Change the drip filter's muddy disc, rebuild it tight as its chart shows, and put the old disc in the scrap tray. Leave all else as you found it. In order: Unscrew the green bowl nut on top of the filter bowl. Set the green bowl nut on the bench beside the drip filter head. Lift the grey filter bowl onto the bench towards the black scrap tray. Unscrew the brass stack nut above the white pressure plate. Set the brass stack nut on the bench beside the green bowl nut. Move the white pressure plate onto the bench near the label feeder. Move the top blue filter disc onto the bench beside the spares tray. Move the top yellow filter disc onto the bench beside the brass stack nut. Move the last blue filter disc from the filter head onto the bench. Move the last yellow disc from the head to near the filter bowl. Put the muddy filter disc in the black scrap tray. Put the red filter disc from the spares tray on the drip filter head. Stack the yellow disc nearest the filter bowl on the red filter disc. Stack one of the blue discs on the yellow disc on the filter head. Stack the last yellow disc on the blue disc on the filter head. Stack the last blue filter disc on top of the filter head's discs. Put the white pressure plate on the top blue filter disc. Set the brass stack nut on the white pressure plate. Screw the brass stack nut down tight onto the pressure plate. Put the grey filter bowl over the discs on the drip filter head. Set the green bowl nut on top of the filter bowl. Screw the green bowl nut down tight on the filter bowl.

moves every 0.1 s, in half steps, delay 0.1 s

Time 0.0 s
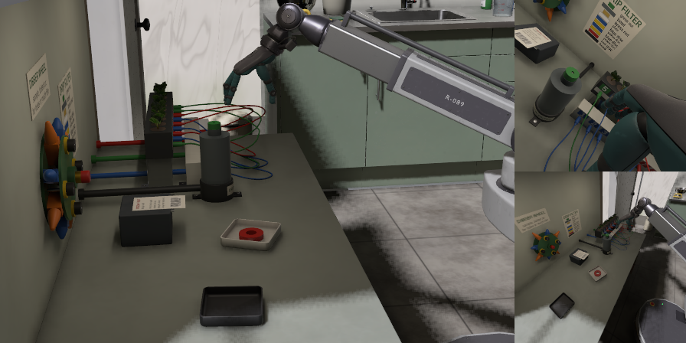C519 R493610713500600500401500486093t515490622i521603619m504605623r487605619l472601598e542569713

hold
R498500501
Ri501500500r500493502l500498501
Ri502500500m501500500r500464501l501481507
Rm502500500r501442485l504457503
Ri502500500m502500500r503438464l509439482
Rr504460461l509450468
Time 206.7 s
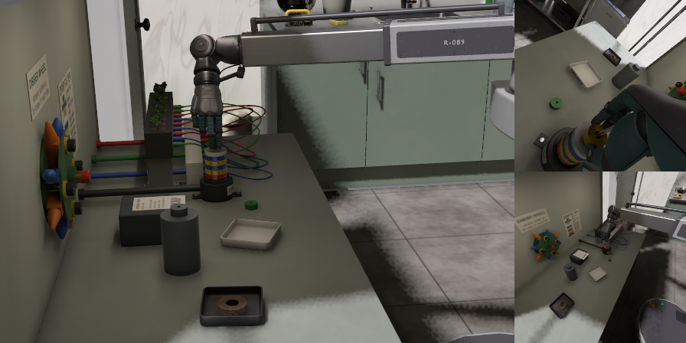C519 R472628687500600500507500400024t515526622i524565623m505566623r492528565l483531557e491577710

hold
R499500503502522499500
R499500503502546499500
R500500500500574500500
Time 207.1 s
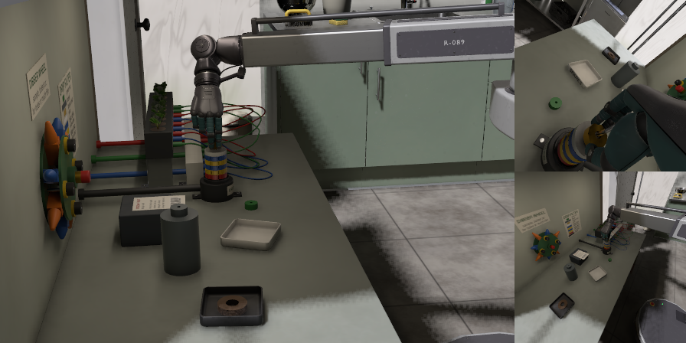C519 R472628687500600500496500400024t515527622i524565623m505566623r492528565l483531557e495577710

R498502501500596500500
R498502501500608500500
R498500501501610502500
R498502501503608501500
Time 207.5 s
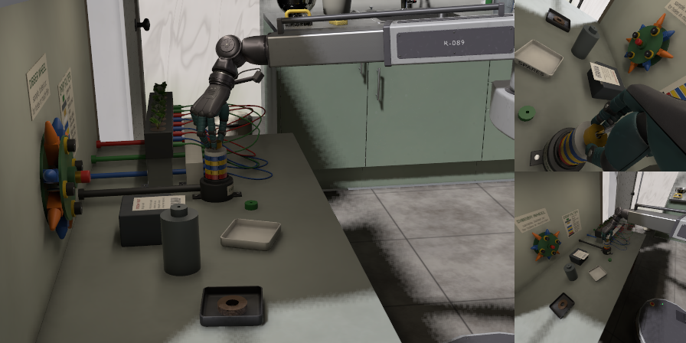C519 R472629686501600499432500427024t514526622i524565623m505566623r492528565l483531557e514577703

R501502502503608501500
R501502502501608502500
R500502500501608502500
R498502501502608499500
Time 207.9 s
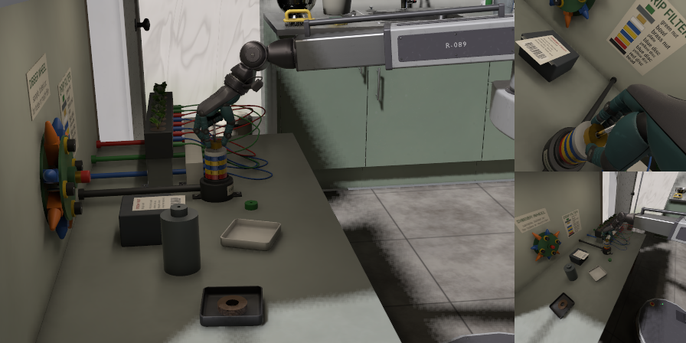C519 R472629686501600499401500489024t514527621i524565623m505566623r492528565l483531557e523576691

R498502501502608499500
R499502503502608499500
R499502503502610499500
R499502503504610498500i498485496r500500498
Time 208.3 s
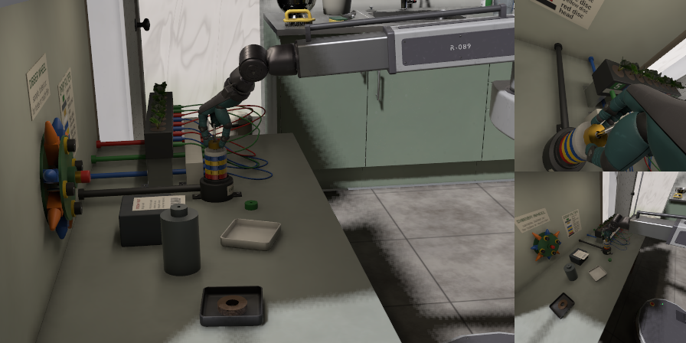C519 R471629687500600498423501563024t514527622i524565623m505566623r492528565l483531557e520576673

R499502503504610498500
R501502502501608497500
R500502500501606497500t502520493i498490497m500489496
R500502500501600497500t501507498i499497499m500496499r500500499
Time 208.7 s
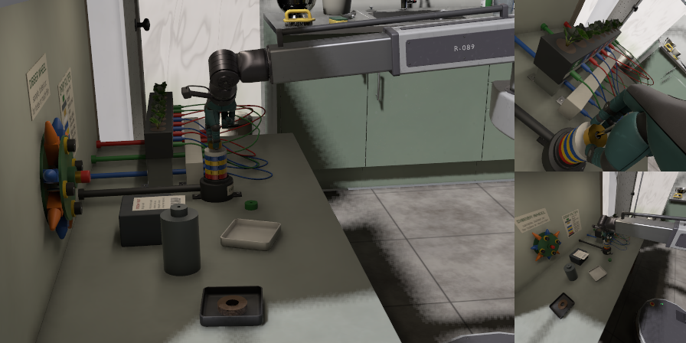C519 R471629687499600500493500600024t514526622i524564623m506566623r492528564l483531557e502577662

R500502500499584498500t501500500i500501500m500501500r500500501
R500500500499534498500t500499500i500501500
R500500500499482498500i500501500m500501500
R500502500499436498500t500499500i500501500m500501500r500500499
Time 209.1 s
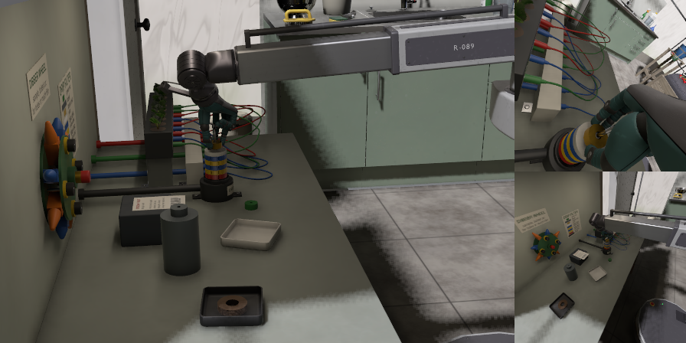C519 R472629687499600500543500590028t515524622i525566623m506568623r492528565l483531557e489577662

R500500500500408500500t500498500i500503500m500503500r500500499
R500500500500394500500t500494500i500508500m500506500r500500503l500500503
R500500500500392500500t500495500i499508500r499501506l500500504
R500500500501392502500t500498500i499505500l500500509
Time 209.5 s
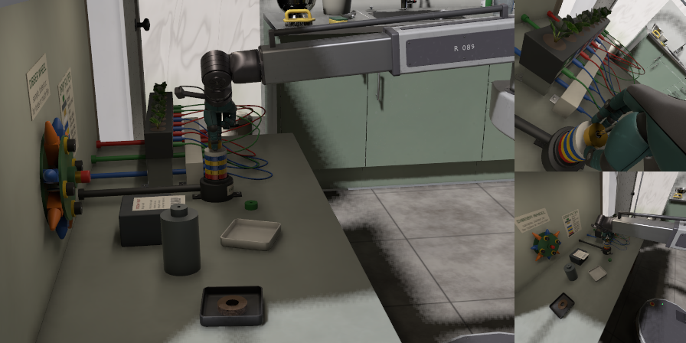C519 R472629687501600499487501599033t515522622i525570623m506571623r492528566l483531557e503577662

R500498500499390503500t500501500l500500505
R501498502499392503500r500501503l500501508
R498500501499392503500m501500500r500501503
R498500501498392501500r500501503l500501506
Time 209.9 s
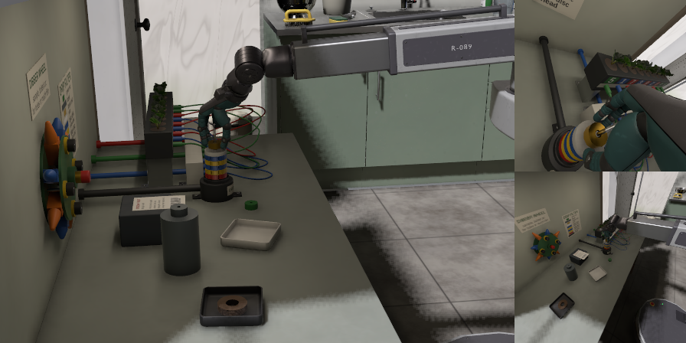C519 R472629687501600500414501551039t515520622i524575623m506574623r492530573l482531566e523577678

R499500503498392501500r500501503
R499500503497392504500r500501502
R498498501497392504500l500501502
R498498501496392502500
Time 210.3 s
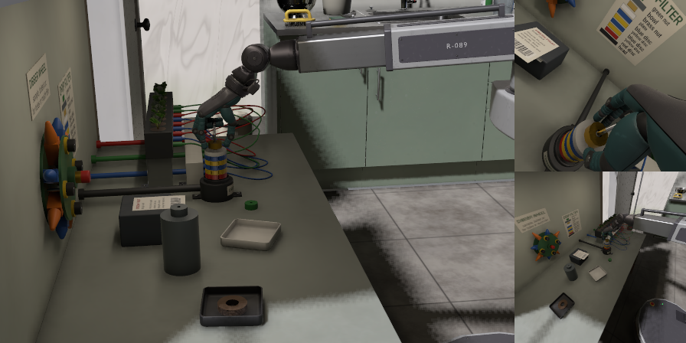C519 R472629687501600501401501483039t515520622i524575623m507574623r492531577l482532569e523577692

R498500501497392499500
R498500501497390499500
R498500501497390499500t500502500i500497500m500497500
R496498502497394499500t500505500i500494500m500494500
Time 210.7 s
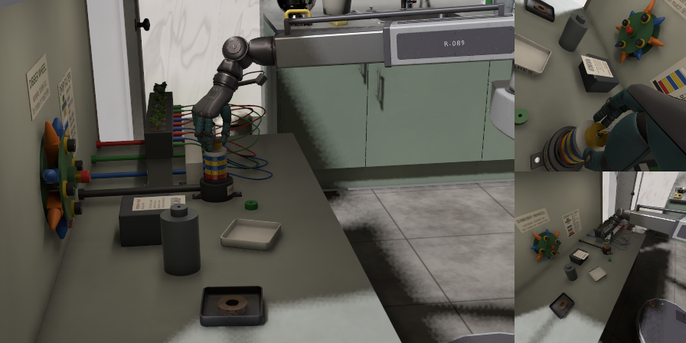C519 R472629686500600501444501417039t515520622i524575623m507574623r492532578l482532570e509577706

R498498501497406499500t500508500i500491500m500491500
R498498501497442499500t500510500i500494500m500494500
R498500501499478498500t500499500i500494500m500499500
Rt500505498m500496498
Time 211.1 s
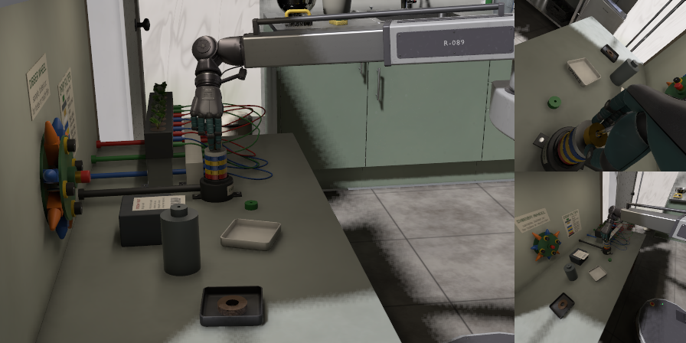C519 R472629687499600500505500400027t515525622i524568623m507568624r492532578l482532570e491577710

Rt501515495i499490498m499490496r500499496l501499497
R501500502500504500500t503525491i498486497m499486495
R501498502500522500500t503527490i498485496m499486494r500499496l502499496
R501498502500544500500t504527490i498484496m500485495r500499496l502500496
